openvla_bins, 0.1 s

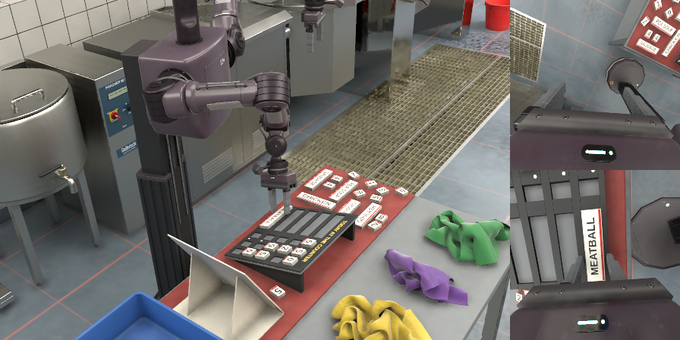R 81 125 1869, 7 98 17, -75 -6 66, 43. L 213 -454 2103, 6 85 53, -35 51 -79, 110. Base. Camera 1145, -6 -85 -53

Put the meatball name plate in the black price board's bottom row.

128 128 128 128 128 128 112 128 128 128 128 128 128 255 128 128 128
